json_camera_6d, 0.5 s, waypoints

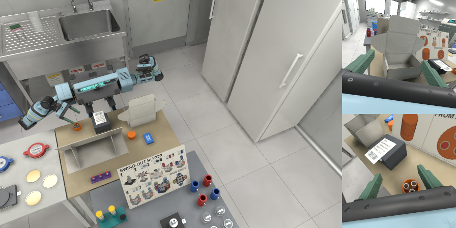R -696 23 1695, 80 49 35, -23 78 -59, 84. L -206 -290 1824, 8 82 -56, -100 6 -5, 110. Base. Camera 1483, 5 -62 -78
{"right": {"position": [-0.696, 0.023, 1.695], "rotation": [0.559, -0.393, -0.730, -0.225, 0.775, -0.590], "gripper": 0.084}, "left": {"position": [-0.206, -0.290, 1.824], "rotation": [0.011, -0.565, -0.825, -0.997, 0.058, -0.053], "gripper": 0.110}, "base": [0.000, 0.000, 0.000]}

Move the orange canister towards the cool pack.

{"right": {"position": [-0.743, 0.045, 1.709], "rotation": [0.756, -0.315, -0.574, -0.153, 0.767, -0.623], "gripper": 0.080}, "left": {"position": [-0.206, -0.290, 1.824], "rotation": [0.011, -0.565, -0.825, -0.997, 0.058, -0.053], "gripper": 0.110}, "base": [0.000, 0.000, 0.000]}
